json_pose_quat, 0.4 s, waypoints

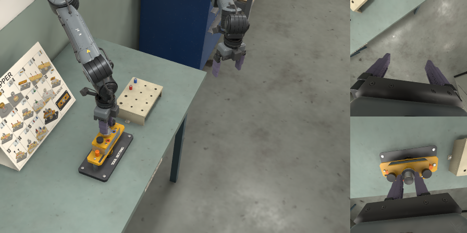R 469 -461 160, 0 0 -100, -70 72 0, 32. L 490 29 293, 0 0 -100, 0 100 0, 94. Base. Camera 1588 -898 1461, -58 38 -72, 47 88 8
{"right": {"position": [0.469, -0.461, 0.160], "rotation": [0.000, -0.375, 0.927, 0.001], "gripper": 0.032}, "left": {"position": [0.490, 0.029, 0.293], "rotation": [0.000, 0.000, 1.000, 0.000], "gripper": 0.094}, "base": [0.000, 0.000, 0.000]}

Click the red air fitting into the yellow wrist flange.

{"right": {"position": [0.445, -0.440, 0.190], "rotation": [0.001, -0.501, 0.866, 0.000], "gripper": 0.026}}
